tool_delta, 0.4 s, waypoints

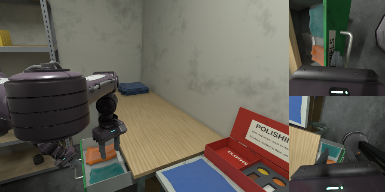R -123 414 481, 0 100 0, -66 0 -75, 53. L -360 685 684, 56 79 26, -72 61 -33, 0. Base. Camera 1441, 1 34 94, 100 -3 0

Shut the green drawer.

R500499500500500500500 L499467526505500500501 B500500500
